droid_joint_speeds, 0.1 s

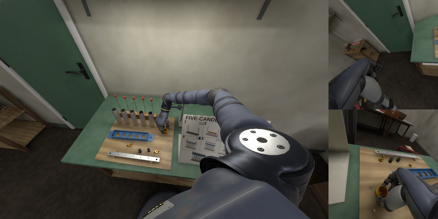R joints 62 48 -92 67 121 -76 -94, 451 -288 36, -24 -7 -97, -27 96 0, 15, tips 15 26 124, 15 69 125, 7 44 70, -10 40 62, -21 40 56. L joints 2 79 45 114 85 -102 16, 391 470 463, 0 0 -100, -100 0 0, 72, tips 15 12 123, 16 -105 124, 6 -43 74, -10 -40 66, -22 -39 60. Torso joints 759. Base. Head -35 47. Camera 116 -46 690, 56 -39 -73, -57 -82 0

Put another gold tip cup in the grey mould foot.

[0.23, 0.29, 0.10, 0.40, -0.03, -0.28, 0.19, 0.99, 0.000, 0.000, 0.000, 0.000, 0.000, 0.000, 0.001, 0.001, -0.016, 0.000, 0.001, -0.015, -0.005, -0.002, -0.016, 0.00, 0.01, -0.01, 0.00, 0.00, 0.01, 0.00, 0.25, 0.000, 0.000, 0.000, 0.000, 0.000, 0.000, 0.000, 0.000, 0.000, 0.000, 0.000, 0.000, 0.000, 0.000, 0.000, 0.000, 0.000, 0.000, 0.00, 0.00, 0.00]
